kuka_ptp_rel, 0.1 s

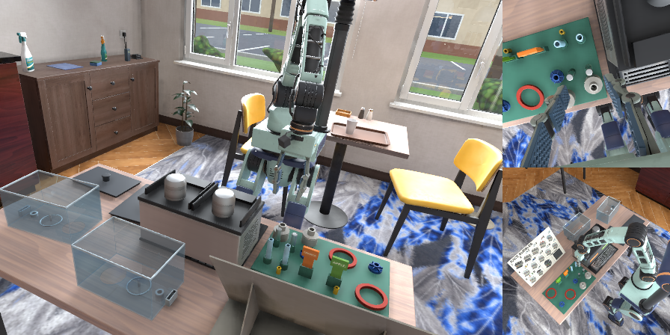R joints -28 21 -8 114 2 42 20, 448 150 224, 6 -1 -100, -1 -100 1, 58. Torso joints 347. Base. Camera 1285 311 691, -85 -29 -44, -37 92 11

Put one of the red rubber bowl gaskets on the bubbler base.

PTP_REL {A1 -2.28, A2 2.54, A3 -0.16, A4 -3.08, A5 0.42, A6 0.92, A7 2.04}
GRIP(62.4)
